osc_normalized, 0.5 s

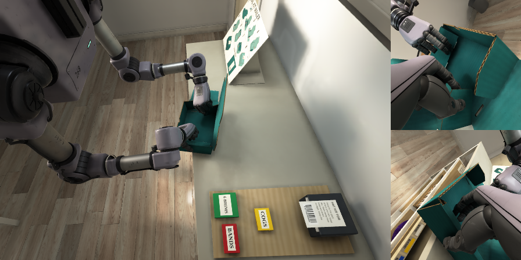R 339 -79 841, 34 -11 -94, 7 99 -9, 40, tips 15 18 125, 23 73 125, 5 73 125, -11 40 66, -27 37 59. L 424 80 845, 40 -17 -90, 40 92 0, 1, tips 15 -32 124, 21 -51 124, 5 -44 67, -11 -40 59, -27 -38 54. Base. Camera 389 -488 1559, -3 55 -83, 100 -6 -8

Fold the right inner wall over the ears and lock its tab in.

[0.039, -0.025, -0.002, -0.003, 0.002, 0.016, 0.47, 0.004, 0.022, -0.010, 0.000, 0.000, 0.000, 0.000, 0.000, 0.000, 0.000, 0.000, 0.000, 0.000, 0.000, 0.000, -0.028, 0.012, 0.002, 0.004, -0.001, 0.105, 1.00, 0.009, -0.049, -0.033, -0.003, 0.042, -0.029, 0.000, -0.003, -0.018, -0.001, -0.009, -0.017, -0.001, -0.008, -0.014, 0.000, 0.000, 0.000]
